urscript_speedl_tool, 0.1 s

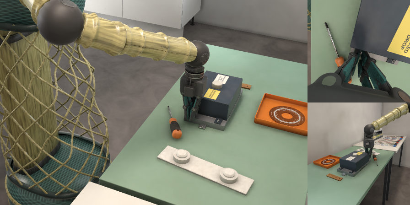R 156 836 1233, 1 100 0, 92 0 -40, 7. Camera 1701, 2 54 84, 100 -3 0

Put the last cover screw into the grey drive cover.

speedl(in_tool([0.000, 0.000, 0.000, 0.00, 0.00, 0.00]), a=5)
rq_move(206)
